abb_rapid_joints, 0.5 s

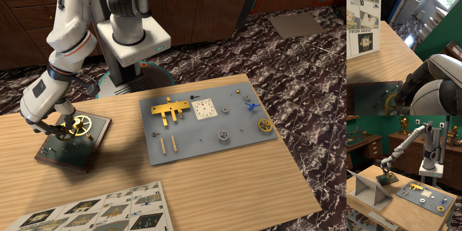R joints 36 10 109 -60 50 69, 479 -426 106, 2 -5 -100, 4 -100 5, 4, tips 21 52 176, 33 76 178, 9 79 178, -14 61 81, -31 59 73. Torso joints 391. Base. Camera 870 -300 661, -38 30 -87, 55 83 5
MoveAbsJ [35.9,9.8,109.0,-59.7,50.4,68.9], vmax, fine, tool0;
g_MoveTo 3.8;
Set_thumb [21.3,52.1,176.0];
Set_index [33.3,75.7,178.4];
Set_middle [8.6,78.8,177.7];
Set_ring [-14.1,60.7,80.9];
Set_little [-31.1,59.0,73.4];
Set_torso [391.1];
Set_base [0.0,0.0,0.0];

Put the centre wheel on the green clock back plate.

MoveAbsJ [35.9,10.8,109.8,-60.7,49.0,71.1], vmax, fine, tool0;
g_MoveTo 0.0;
Set_thumb [22.0,57.9,175.0];
Set_index [33.1,73.0,176.6];
Set_middle [8.5,76.8,176.6];
Set_ring [-14.3,60.7,81.0];
Set_little [-30.2,58.5,74.0];
